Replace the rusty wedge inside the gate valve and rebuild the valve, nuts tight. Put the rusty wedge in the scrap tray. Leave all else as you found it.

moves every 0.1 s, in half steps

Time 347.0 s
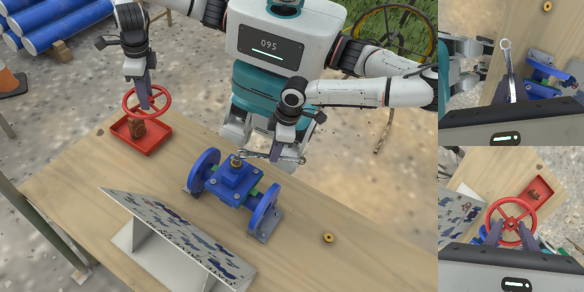C551 R451667421500600501501499600045e426610491 L546697398496600500490499400017e616606374

R589496447500492498500 L522420490502458500500e546466529
R589496445500494498500 L540450481500430500500e554476529
R589494445498492500500 L552488477500406498500e556492523
R589496447498492500500 L558520475500398498500e554508517
R589498447500492500500 L558536473500396500500e552522511
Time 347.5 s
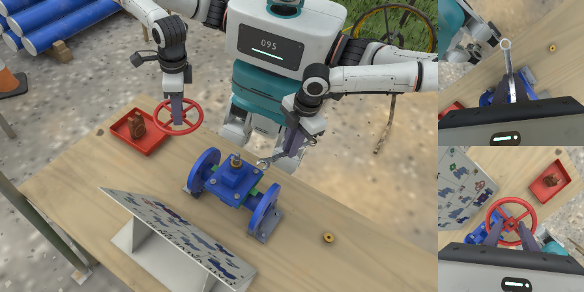C551 R476667406500600501494499600045e436604469 L557688393497600498557500418017e631602381

R589496445500492500500 L556552475500398500500e550550499
R589496447498492500500 L554568475500400498500e546576487
R587496447498494498500 L552580477498406498500e542588487
R587496447498494498500 L548584479498412500500e542584497
R589498447500492500500 L546586481498416500500e542580505
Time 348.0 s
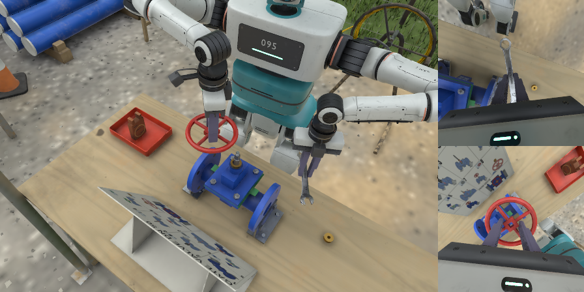C551 R500666391500600501487499599045e453602450 L571708386500600496600500495017e644621380

R585498449498492500500 L548586479500416500500e538568513
R567510459498494500500 L548586479500414500500e536560517
R542520473 L546584481500416500500e528552518
R518516488 L540576483498426500500
L532562485498440500500
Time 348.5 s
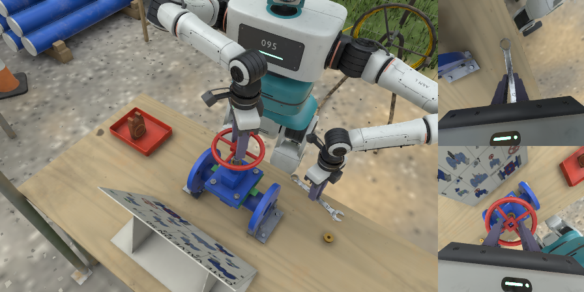C551 R516670382500600501483499598045e468604439 L583729381503600497579500562017e652637384

R500496502e498498502 L518534494500464500500e508520508
R500496502500498500500
L500498500
hold
hold
hold
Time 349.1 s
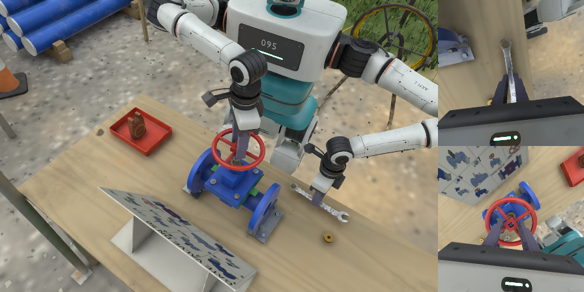C551 R516670382500600500482500598045e468604439 L586736380503600498563500578017e653639385

R500516500 L500514500
R498534500 L500530500
R498534500 L502530500
R500524500 L500520500498500500500
R500518502
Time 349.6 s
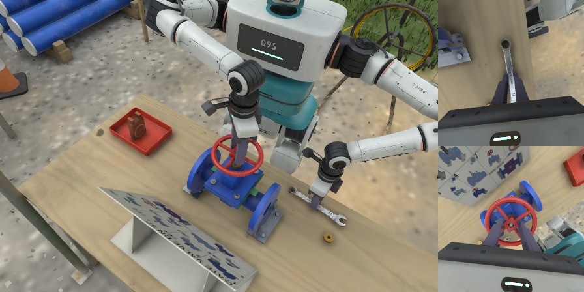C551 R516677382500600500482499598045e467607438 L586741380503600498563500578017e652641384

R500516500
R500510500
hold
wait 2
R500502500500500500518 L502502500500500498516
hold
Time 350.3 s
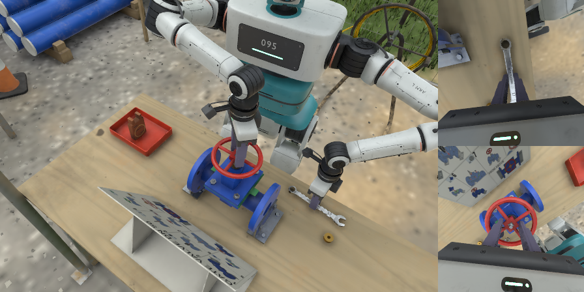C551 R516679382500600500482500598045e466608438 L586742380503600497563500578017e652641384

hold
hold
hold
hold
R496484504 L500484498
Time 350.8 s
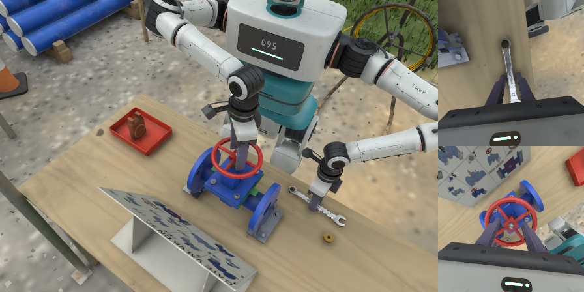C551 R516680382500600500482500598063e466608438 L586742380504600497563500578033e651641383

R490454508 L500458494
R468444525500500500537 L504448472500500502513
R435462549 L511458436502500502500
R411486565 L515476408502500502500
R403498572 L516490398502500504500
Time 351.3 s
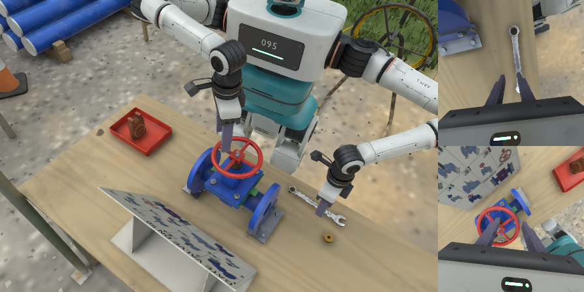C551 R503670391500600499482500598066e454603449 L588732367502600498563500578041e655639387

R403504574 L516498404502500504500
R405506574 L513500422502500502500
R403510572 L507502450e488494488
R403514574 L504500478e494494496
R403516574502500500500 L500500496e498498502
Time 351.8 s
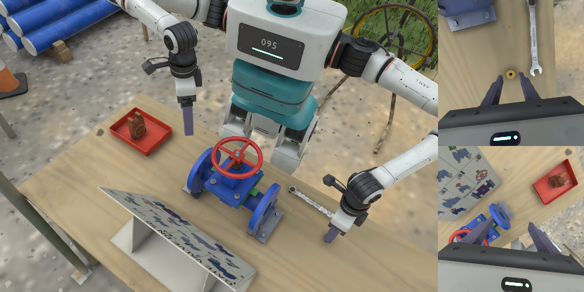C551 R477672411500600499482501598100e433607473 L591732350500600500563500577046e652638384

R405516572 Le498498500
R413514565 L500500500
R429512555
R453508537
R480504514
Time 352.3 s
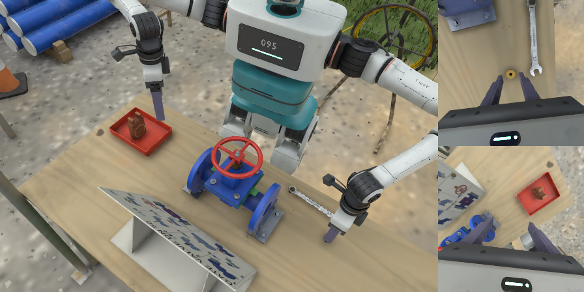C551 R456676427501600499482501598100e423615495 L591732350500600500563500578046e652637384

R496502502
hold
hold
L500522500
L500544498
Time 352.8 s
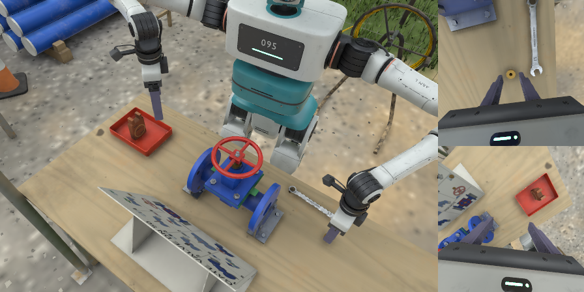C551 R455676428500600500482500598100e423615495 L591734350500600500563500578046e652638384

L500546498
L498534500
L500518500
L500506500500500500460
L500500500500502502460
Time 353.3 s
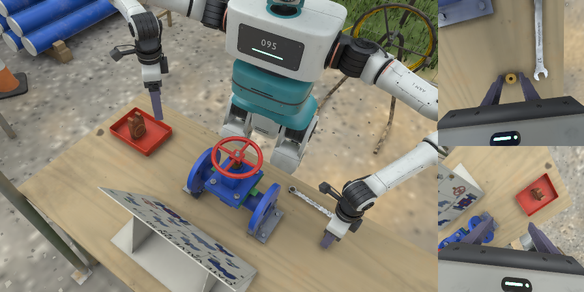C551 R455676428500600500482500598100e423615495 L591741350500600500563500578046e650640382

L500500500500502502460
L500500500500500500500
hold
L500500500500500500471
L500494500
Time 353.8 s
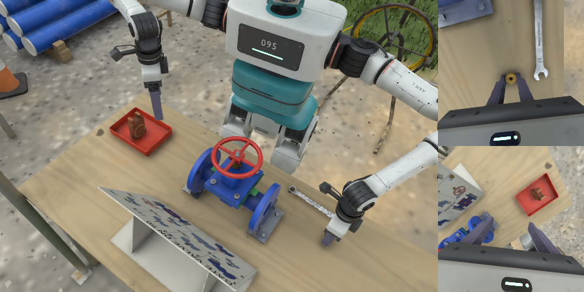C551 R455676428500600500482500598100e423615495 L591741350500600500564500577029e650640382

L498468502
L490440504
L472418510500498500500
L452408519500496498500
L438410527500494498500e472468480
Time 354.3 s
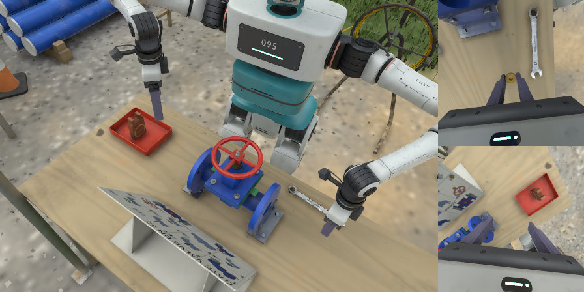C551 R455676428500600500482500598100e423615495 L587727351499600499563501578029e651636383

Re502494502 L430414531502494500500
L428416531502496500500
L428416531500496500500
L426418531500494500500
L426416531502494500500
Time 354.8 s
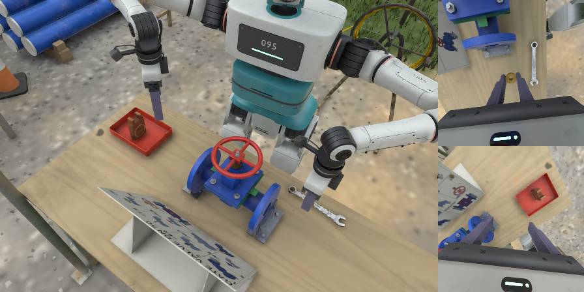C551 R455676427500600500482500598100e424615495 L566701361500600499558500581029e639626376

L428416529502494500500
L428416529500494502500
L426416531500494502500
L426418531
L423424533500496500500e424448499
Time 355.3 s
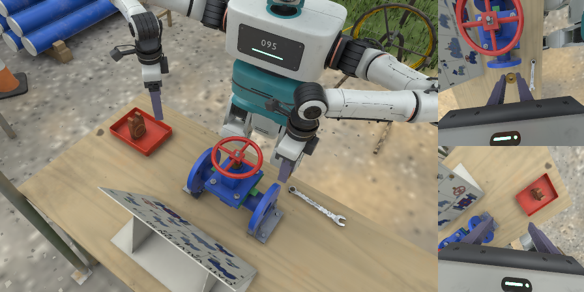C551 R455676428500600500482500598100e424615495 L546678369500600500554500584029e621614372

L417434535500494500500e416450503
L407452540500492500500e408460505
L403472542500492502500
R500500500 L409488537500494502500
L424502531500494502500
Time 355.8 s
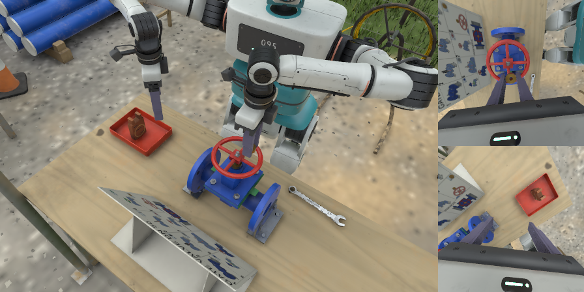C551 R455676428500600500482500598100e424614495 L521666380501600500549500587029e595605374

L458520517
L488530504
L502520500
L500506498
hold
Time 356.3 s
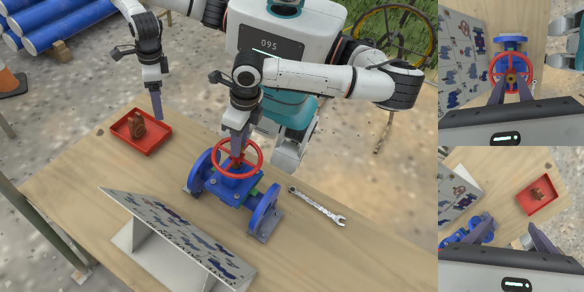C551 R455676427500600500482500598100e424614495 L516671382500600500547500588029e591606374

L500500500
hold
L502506500
L502514500
L500516498
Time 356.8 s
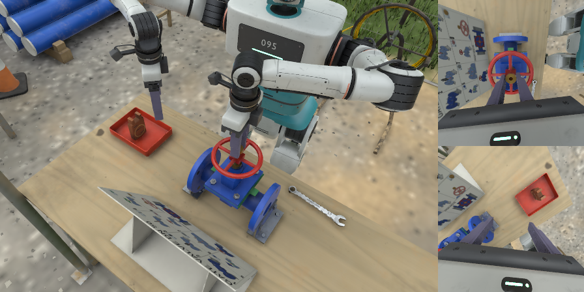C551 R455676428500600500482500598100e424614495 L516672382500600500547500588029e591607374

L500514500
L500510500
hold
hold
hold
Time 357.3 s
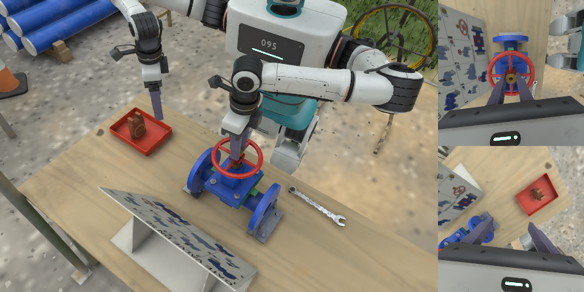C551 R455676428500600500482500598100e424614495 L516674382500600500547500588029e591607373

L500504500500550500500
L500504500500600500500
L500504500500616500500
L500504500500618500500
L500504500500620500500
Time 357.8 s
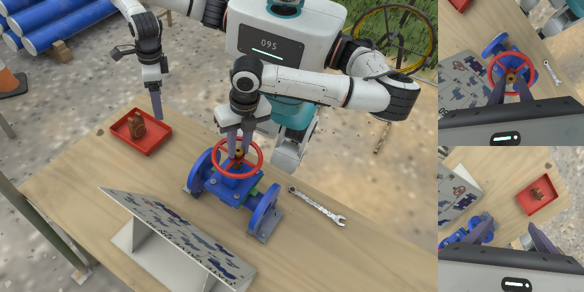C551 R455676428500600500482500598100e424614495 L516674382500600500596500527029e590612371

L500504500500620500500
L500504500500620500500e496514496
L500504500500620500500
L500504500500620500500
L500504500500620500500
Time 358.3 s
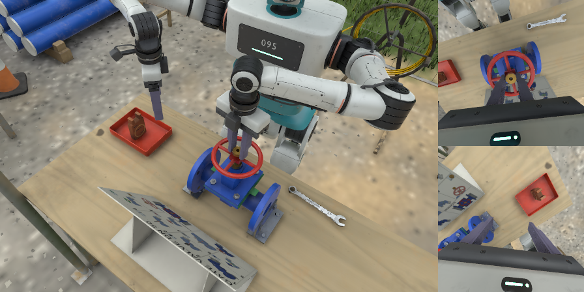C551 R455676428500600500482500598100e424615495 L516674382500600500566500425029e589617370

L500504500500620500500
L500504500500620500500
L500504500500620500500
L500504500500618500500
L500504500500618500500
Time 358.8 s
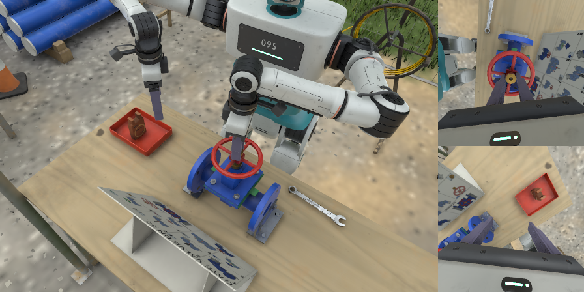C551 R455676428500600500482500598100e424615495 L516674382500600500462500407029e588621369

L500504500500620500500e500510498
L500504500500620500500
L500504500500620500500e504496500
L500504500500620500500e502488502
L500504500500620500500
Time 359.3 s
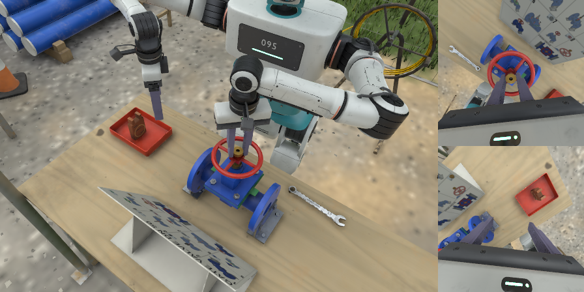C551 R455676428500600500482500598100e424614495 L516674382500600500400500493029e588621369

L500504500500620500500
L500504500500612500500
L500504500500570500500
L500502500500526500500
hold
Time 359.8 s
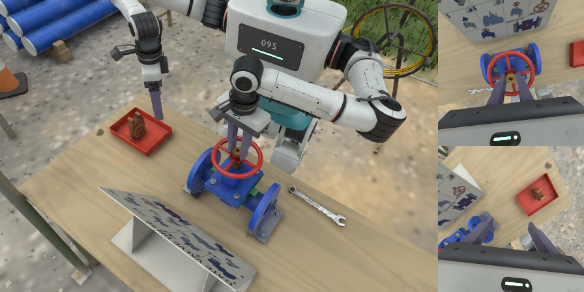C551 R455676428500600500482500598100e424614495 L516674382500600500423500564029e588624369

hold
L500504500500500500510
L500504500500500500508
hold
hold
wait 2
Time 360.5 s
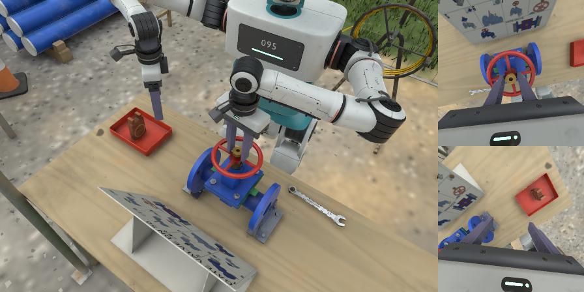C551 R455676428500600500482500598100e424615495 L516675382500600500423500564037e588624368

L500498500500492500500
L500498500500454500500
L500496500500412500500
L500498500500394500500
L500500500500390500500e504480504
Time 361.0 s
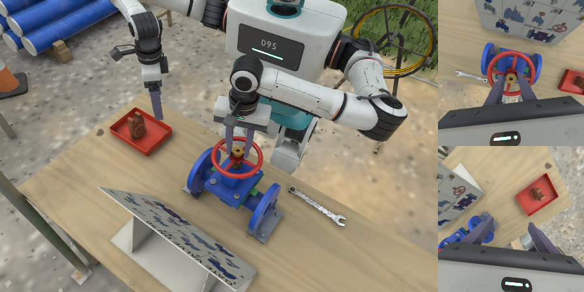C551 R455676428500600500482500598100e424614495 L516674382500600500401500515037e588623369

L500500500500390502500
L500498500500390502500
L500500500500390500500
L500500500500390500500
L500500500500390500500
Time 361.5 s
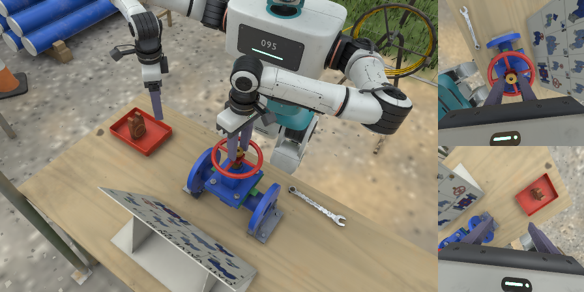C551 R455676428500600500482500598100e424615495 L516674382500600500430500429037e589618370

L500500500500390500500
L500500500500390502500
L500500500500390502500e506482504
L500500500500390500500
L500500500500390500500
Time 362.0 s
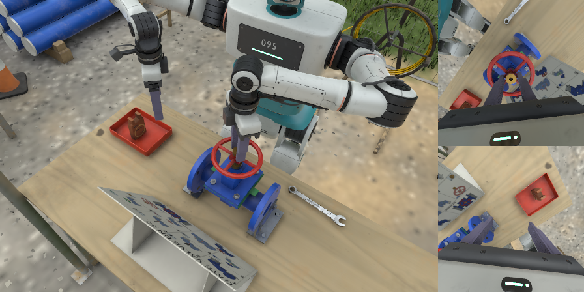C551 R455676428500600500482500598100e424614495 L516674382500600500536500407037e590614371

L498500500500390500500
L500500500500390500500e504476508
L500500500500390500500
L500500500500390500500
L500500500500390500500
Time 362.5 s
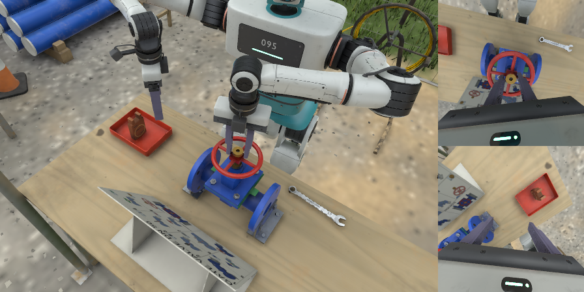C551 R455676428500600500482500598100e424614495 L516674382500600500599500484037e590609373

L500500500500390500500
L500498500500390500500
L500500500500398500500
L500500500500436500500
L500500502500478500463
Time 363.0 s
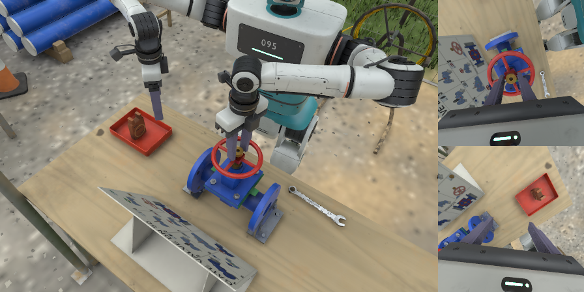C551 R455676428500600500482500598100e424614495 L516674382500600500574500568037e590604375

hold
hold
hold
hold
hold
L500500498500508500500
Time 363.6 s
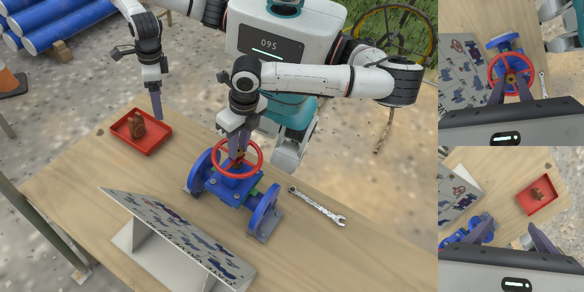C551 R455676428500600500482500598100e424614495 L516674382500600500573500568029e590604375

L500500498500550500500e502504498
L500500500500594500500
L500500500500614500500
L500500500500618500500
L500500500500618500500
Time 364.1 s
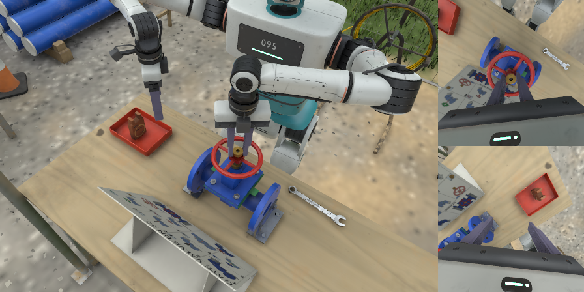C551 R455676428500600500482500598100e424614495 L516674382500600500600500494029e590609373

L500500500500618500500
L500500500500618500500
L500500500500618500500e502516494
L500500500500618500500
L500500500500618500500
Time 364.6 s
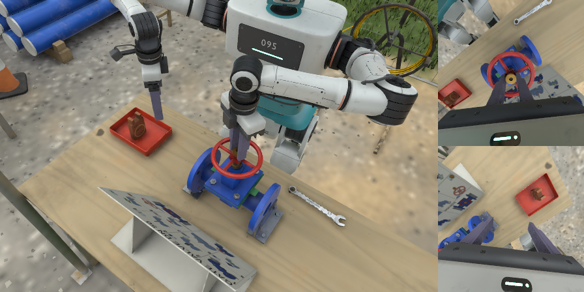C551 R455676428500600500482500598100e424614495 L516675382500600500538499408029e590614371

L500500500500618500500
L500500500500618500500
L500500500502618500500
L500500500500618500500e496510498
L500500500500618500500
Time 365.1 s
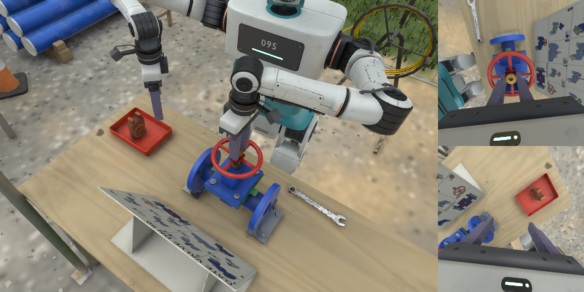C551 R455676428500600500482500598100e424614495 L516675382500600500443500418029e589619369

L500500502500620500500
L500500500500620500500
L500500500500618498500
L500500500500618498500
L500500502500618500500e496504500
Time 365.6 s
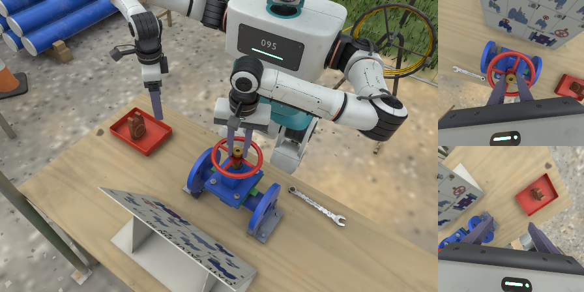C551 R455676428500600500482500598100e424615495 L516675382500600500404500527029e588623369

L500500502500618500500e502488502
L500500500500610498500
L500500500500568498500e502498500
L502500500500524500500
hold
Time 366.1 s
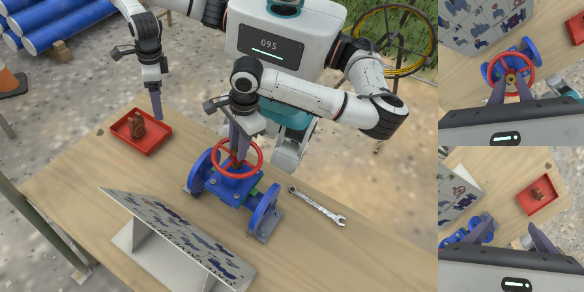C551 R455676428500600500482500598100e424614495 L516675382500600500448500585029e588622369

hold
L502500500500500500510
L500500500500500500509
hold
hold
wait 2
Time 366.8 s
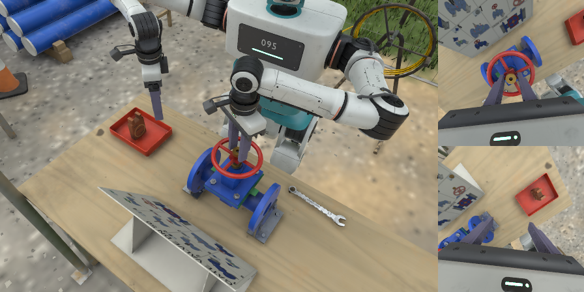C551 R455676428500600500482500598100e424614495 L516675382500600500448500586038e588622369

L500500500500492500500
L500500500500454500500
L500500500500412500500
L500500500500394500500
L500500500500392500500e504482504
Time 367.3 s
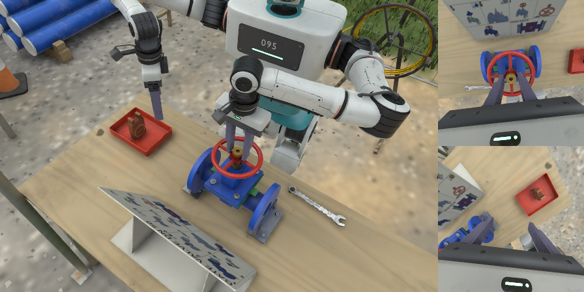C551 R455676428500600500482500598100e424614495 L516675382500600500411500546038e589621369

L500500500500390500500
L500498500500390500500
L500500500500390502500
L500500500500390502500
L500500500500390500500e504480506
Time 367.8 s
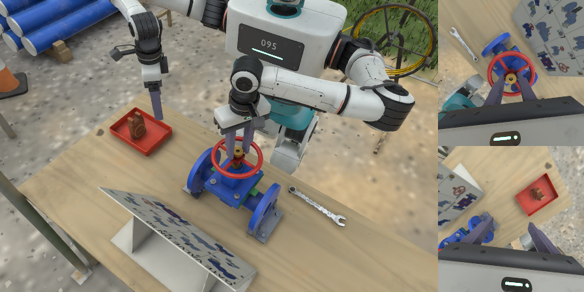C551 R455676428500600500482500598100e424614495 L516675382500600499415500447038e589617370

L500500500500390500500
L500500500500392500500
L500500500500392502500
L500500500500390502500
L500500500500390500500e502478508
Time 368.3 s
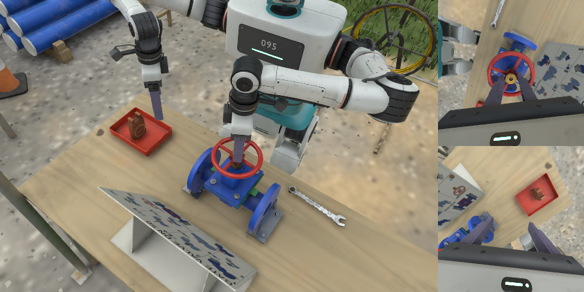C551 R455676428500600500482500598100e424615495 L516675382500600500503500400038e590612372

L500500500500390500500
L500500500500390500500
L500500502500390500500
L500498500500392500500e502474510
L500500500500392500500
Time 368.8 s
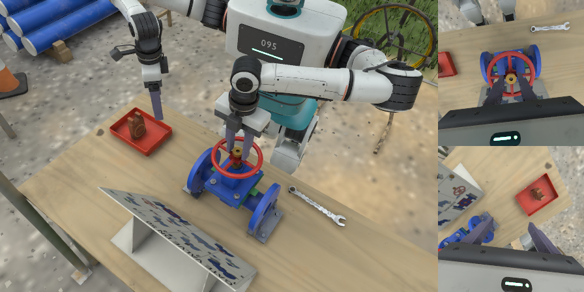C551 R455676428500600500482500598100e424614495 L516675382500600500582500443038e590606374

L500500500500390500500
L500500500500390500500
L500500500500398502500
L500500500500436500500
L500500500500478500463
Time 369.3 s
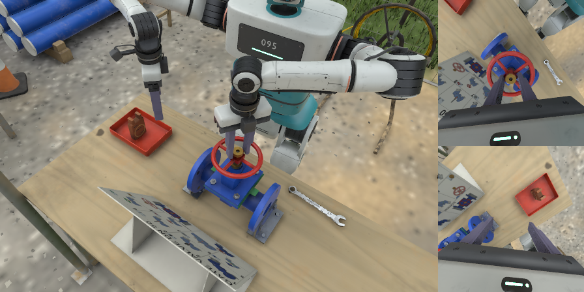C551 R455676428500600500482500598100e424614495 L516675382500600500592500538038e591601376

L500500500
hold
hold
hold
hold
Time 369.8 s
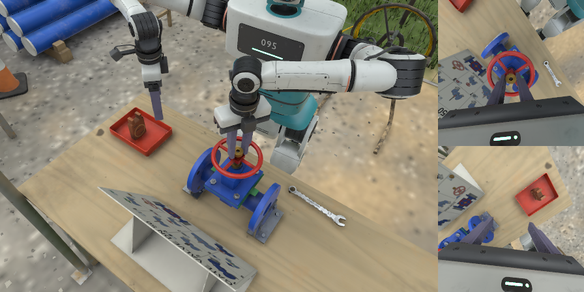C551 R455676428500600500482500598100e424614495 L516675382500600500592500539029e591601376

L500500500500508500500
L500500500500550500500
L500500500500594500500e500516492
L500500500500614500500
L500500500500616500500
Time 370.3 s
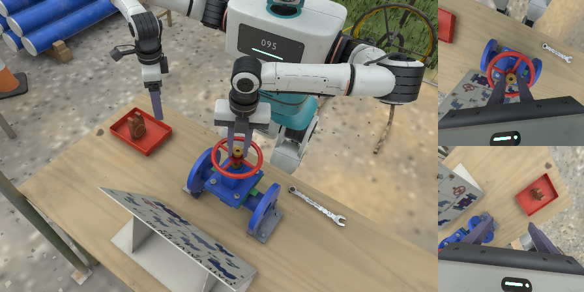C551 R455676428500600500482500598100e424614495 L516675382500600500598500481029e590604375

L500500500500618500500
L500500500500618500500
L500500500500618500500
L500500500500618500500e500516494
L500500500500618500500
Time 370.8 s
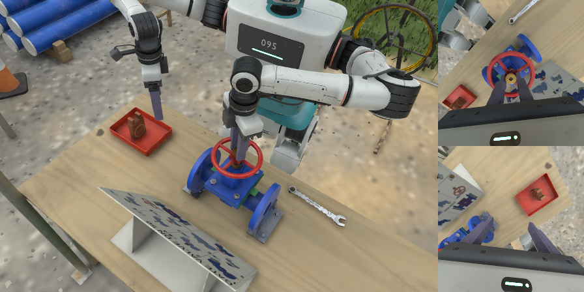C551 R455676428500600500482500598100e424614495 L516675382500600500527500404029e590610372

L500500500500618500500
L500500500500618500500
L500500500500618500500
L500500500500618500500e498514496
L500500500500618500500
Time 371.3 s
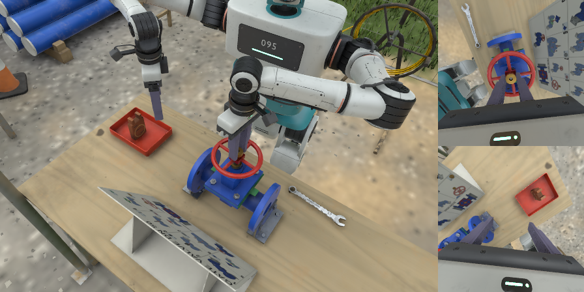C551 R455676428500600500482500598100e424615495 L516675382500600500433500426029e589616370

L500500500500618500500
L500500500500618500500
L500500500500618500500
L500500500500618500500e498510498
L500500500500618500500
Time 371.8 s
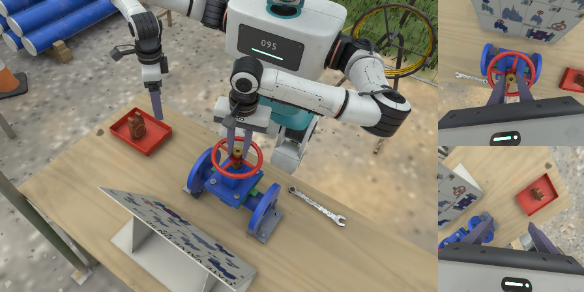C551 R455676428500600500482500598100e424615495 L516675382500600500408500538029e589620369

L500500500500610500500
L500500500500570500500
hold
hold
hold
L500500500500500500510
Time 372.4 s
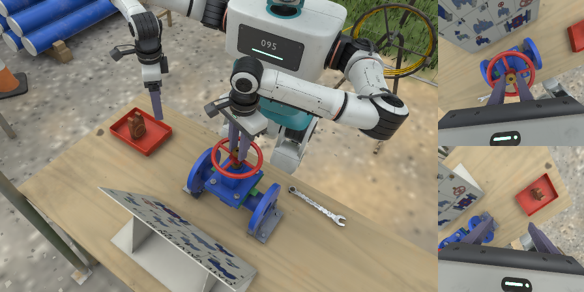C551 R455676428500600500482500598100e424615495 L516675382500600500440500580029e588622369

L500500500500500500508
hold
hold
L500500500500476500500
L500500500500432500500
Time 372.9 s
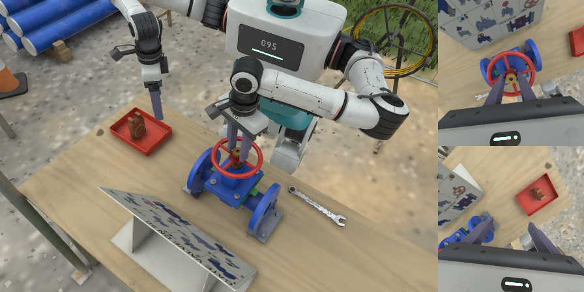C551 R455676428500600500482500598100e424615495 L516675382500600500429500570037e588622369

L500500500500400500500
L500500500500390500500e502480504
L500500500500390500500
L500500500500392500500
L500500500500390500500
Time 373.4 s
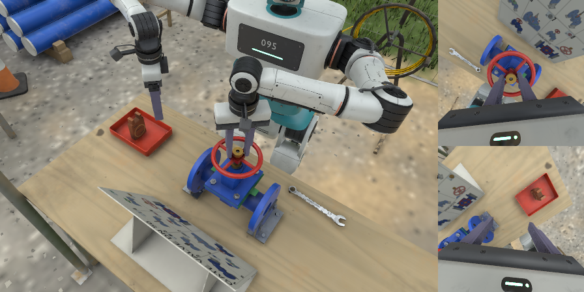C551 R455676428500600500482500598100e424614495 L516675382500600500403500476037e589618370

L500498500500390502500
L500500500500390502500
L500500500500390500500e504480506
L500500500500390500500
L500500500500390500500
